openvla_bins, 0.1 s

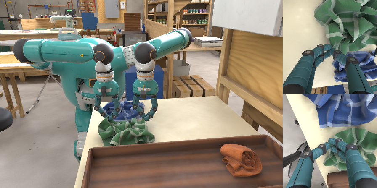R -123 84 761, 2 92 39, 100 0 -4, 0, tips 0 -6 144, 12 4 146, -12 6 145. L 16 81 762, 1 92 39, -99 -5 16, 0, tips 0 6 145, 12 -5 147, -12 -5 147. Base. Camera 1219, -1 -92 -39

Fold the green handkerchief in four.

128 124 126 128 128 128 0 128 128 128 128 128 128 128 128 128 128 124 127 128 128 128 0 128 128 128 128 128 128 128 128 128 128 128 128
